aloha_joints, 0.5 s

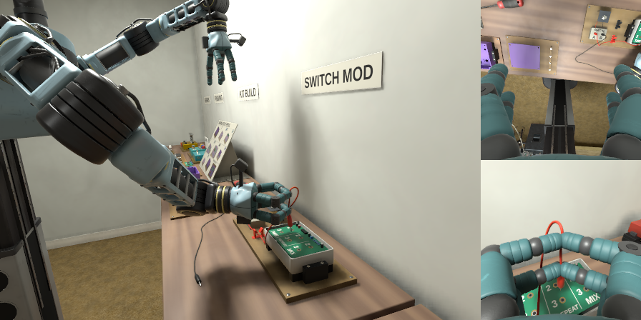R joints 47 58 -98 101 -36 -86 -143, 531 -382 147, 86 -50 -6, -50 -86 0, 0, tips 19 -4 109, 19 6 111, -19 5 110, -19 -5 111. L joints 119 2 -102 55 -60 98 -38, 519 -5 436, 0 0 -100, 0 -100 0, 112, tips 19 66 131, 19 -66 131, -19 -66 131, -19 66 131. Torso joints 826. Base. Camera 235 -852 361, 35 91 -21, 92 -37 -7
[2.079, 0.034, -1.787, 0.963, -1.046, 1.709, -0.661, 1.00, 0.019, 0.066, 0.131, 0.019, -0.066, 0.131, -0.019, -0.066, 0.131, -0.019, 0.066, 0.131, 0.823, 1.013, -1.711, 1.759, -0.623, -1.497, -2.503, 0.00, 0.019, -0.004, 0.109, 0.019, 0.006, 0.111, -0.019, 0.005, 0.110, -0.019, -0.005, 0.111, 0.826, 0.000, 0.000, 0.000]

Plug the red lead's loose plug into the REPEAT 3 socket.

[2.079, 0.033, -1.787, 0.962, -1.046, 1.709, -0.661, 1.00, 0.019, 0.066, 0.131, 0.019, -0.066, 0.131, -0.019, -0.066, 0.131, -0.019, 0.066, 0.131, 0.818, 1.008, -1.714, 1.747, -0.631, -1.500, -2.497, 0.00, 0.019, 0.010, 0.096, 0.019, -0.016, 0.089, -0.019, -0.016, 0.089, -0.019, 0.016, 0.089, 0.826, 0.000, 0.000, 0.000]
